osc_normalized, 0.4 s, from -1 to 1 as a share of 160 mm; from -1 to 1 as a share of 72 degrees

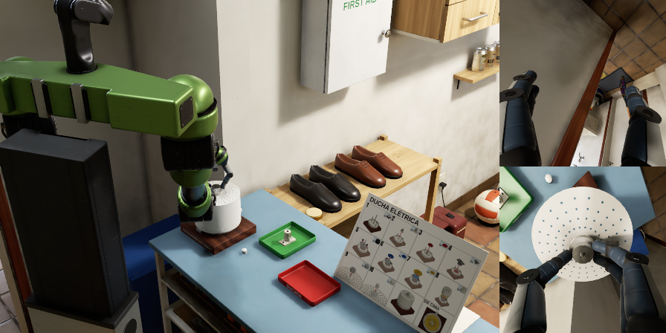R 619 -43 1063, 0 1 -100, -47 88 1, 29, tips 0 -24 145, 12 22 147, -12 23 147. L 532 687 1112, 33 34 -88, -94 6 -33, 126, tips 0 75 145, 12 -74 147, -12 -74 147. Base. Camera -994 -765 2129, 82 30 -49, 34 -94 -2

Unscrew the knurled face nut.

[0.003, -0.002, -0.002, 0.002, -0.002, 0.164, 0.84, 0.000, 0.047, -0.022, 0.000, -0.036, -0.020, 0.000, -0.033, -0.014, 0.000, 0.000, 0.000, 0.000, 0.000, 0.000, -1.00, 0.000, 0.000, 0.000, 0.000, 0.000, 0.000, 0.000, 0.000, 0.000, 0.000, 0.000, 0.000]
